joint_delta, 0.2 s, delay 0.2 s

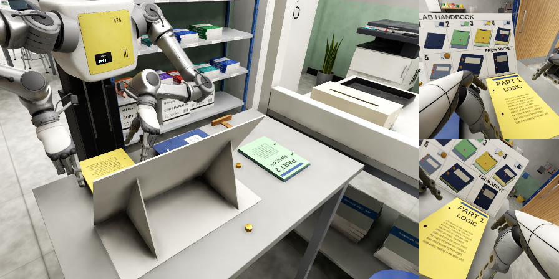R joints 59 102 -80 139 -140 55 -84, 418 -381 62, 3 9 -100, 94 -33 0, 74, tips 9 -10 133, 17 112 134, 7 47 81, -11 43 72. L joints 47 12 -70 117 16 -79 98, 465 -209 63, -14 -51 -85, -98 22 3, 74, tips 9 10 133, 16 -112 134, 6 -47 81, -11 -43 71. Torso joints 721. Base. Camera 1054 -636 565, -48 69 -55, 81 59 4

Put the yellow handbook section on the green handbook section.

R468460494496440518542499t501500500m500500500r501500500 L474499482476471531495499t500500500m500500500r501500500 B500500500
